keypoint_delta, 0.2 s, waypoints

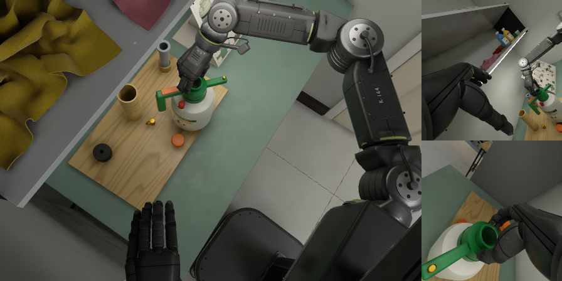R 32 811 395, -1 100 -1, -66 -2 -75, 48, tips 12 9 104, 20 70 105, 5 70 105, -8 34 56, -18 33 50. L -16 503 1, -3 82 57, 5 57 -82, 81, tips 13 10 103, 18 -89 104, 3 -90 105, -11 -90 102, -24 -88 86. Base. Camera 1039, 9 96 28, 100 -9 0

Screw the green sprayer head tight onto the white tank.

R501518498498500498504501505t500500501i501500500m500500500r500500500l501500500 L501500499
